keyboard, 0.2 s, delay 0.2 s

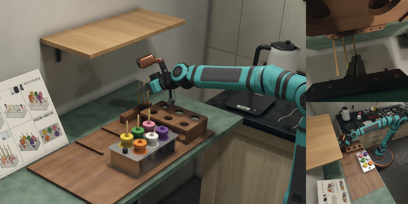R -15 863 1906, -75 49 45, -52 0 -86, 4. Camera 1885, 2 43 90, 100 -4 0

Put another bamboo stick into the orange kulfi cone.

> r20 x4
